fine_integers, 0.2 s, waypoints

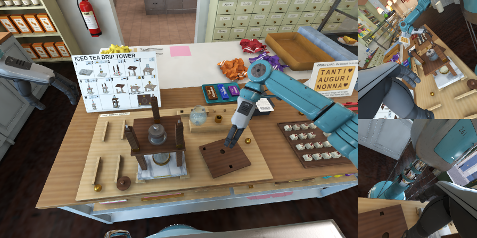R 417 -243 957, -1 1 -100, -77 64 1, 91, tips 15 -7 124, 23 97 127, 6 101 125. L 469 304 1123, 0 0 -100, -26 97 0, 66, tips 15 -6 124, 24 -87 125, 6 -87 125. Base. Camera 118 -7 1440, 63 -6 -78, -10 -100 0
41656,-24258,95748,13282,-28428,-231,9117,1479,-741,12445,2322,9681,12694,616,10072,12549,46887,30383,112257,-4149,31121,6,6642,1469,-571,12430,2366,-8722,12539,636,-8705,12525,0,0,0

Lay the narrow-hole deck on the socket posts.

40618,-24564,92348,16984,-26361,-221,9138,1486,-739,12455,2352,10103,12532,612,10094,12548,46885,30384,112269,-4148,31123,-5,6628,1480,-542,12431,2355,-8679,12537,633,-8725,12527,-5,-1,0
